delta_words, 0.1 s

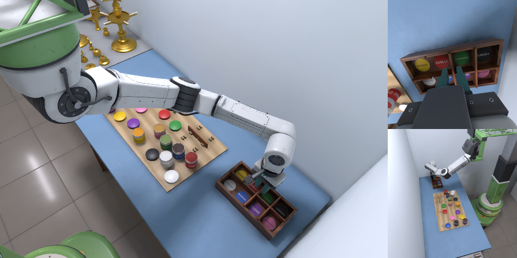R 262 847 425, 0 100 0, 66 0 -75, 22. Base. Camera 935, 2 78 63, 100 -3 0

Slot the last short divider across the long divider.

R left 12 up 32 away 14 cw 5
